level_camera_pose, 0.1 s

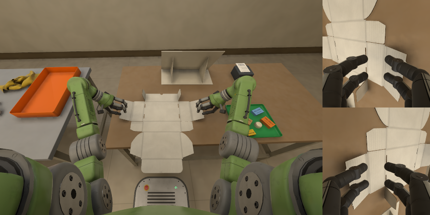R 240 619 413, -57 82 1, -82 -57 0, 30, tips 18 -23 147, 18 23 147, -18 23 147, -18 -23 147. L -235 620 411, 57 82 1, -82 57 0, 30, tips 19 23 147, 18 -23 147, -18 -23 147, -18 23 146. Base. Head 0 55. Camera 722, 0 82 57, 100 0 0
R560655353443582501418443500030t500500500i500500500m500500500r500500500 L441655353557582501418557500030t500500500i500500500m500500500r500500500 B500500500 E500500

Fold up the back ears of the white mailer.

R556658342443582500418443500030 L446658342557582500418557500030
